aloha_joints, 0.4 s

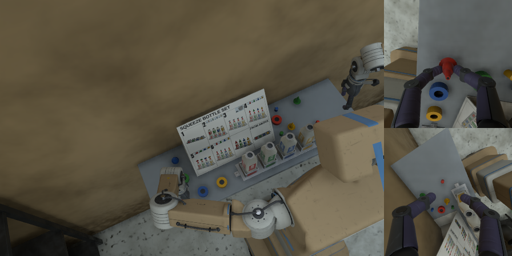R joints 125 43 -121 122 -72 18 15, 334 -296 1062, 0 0 -100, -87 50 0, 45, tips 0 -31 146, 0 31 147. L joints 82 62 -122 90 -50 -4 -48, 318 469 822, 0 0 -100, 97 25 0, 18, tips 0 17 146, 0 -17 147. Torso joints 581. Base. Camera -113 416 2286, 45 -7 -89, -40 -91 -13
[1.424, 1.083, -2.132, 1.572, -0.873, -0.075, -0.831, 0.14, 0.000, 0.017, 0.146, 0.000, -0.017, 0.147, 2.183, 0.753, -2.113, 2.130, -1.249, 0.308, 0.261, 0.35, 0.000, -0.031, 0.146, 0.000, 0.031, 0.147, 0.581, 0.000, 0.000, 0.000]

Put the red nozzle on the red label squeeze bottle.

[1.544, 1.055, -2.048, 1.845, -1.083, -0.150, -0.549, 0.02, 0.000, 0.012, 0.144, 0.000, -0.010, 0.144, 2.179, 0.754, -2.115, 2.131, -1.247, 0.303, 0.262, 0.35, 0.000, -0.030, 0.146, 0.000, 0.031, 0.147, 0.581, 0.000, 0.000, 0.000]
